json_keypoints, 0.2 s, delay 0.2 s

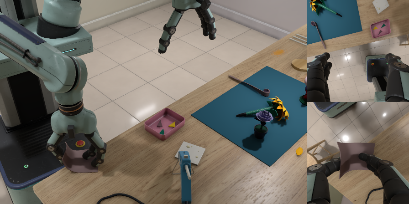R 720 -40 22, 1 1 -100, 52 85 1, 49, tips 0 -47 176, 15 11 178, -15 38 178. L 629 383 229, 0 0 -100, 0 -100 0, 152, tips 0 92 177, 15 -91 178, -15 -91 178. Camera 1374 -239 745, -65 43 -62, 55 84 1
{"right": {"points": [718.4, -41.3, 142.5, 701.8, -69.6, 22.0, 737.5, -10.9, 22.9], "thumb": [0.0, -46.5, 176.4], "index": [15.2, 11.0, 177.8], "middle": [-15.2, 38.3, 177.6]}, "left": {"points": [629.3, 382.7, 348.6, 629.3, 296.6, 228.5, 629.5, 468.9, 228.6], "thumb": [0.0, 92.1, 176.6], "index": [15.2, -90.6, 178.0], "middle": [-15.2, -90.6, 178.0]}}

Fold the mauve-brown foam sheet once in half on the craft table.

{"right": {"points": [718.6, -13.3, 141.6, 721.8, -69.7, 30.3, 740.1, -3.7, 19.0], "thumb": [0.0, -46.4, 176.2], "index": [15.2, 11.9, 178.1], "middle": [-15.2, 39.0, 177.9]}, "left": {"points": [629.4, 382.8, 348.6, 629.3, 296.6, 228.6, 629.5, 468.9, 228.6]}}
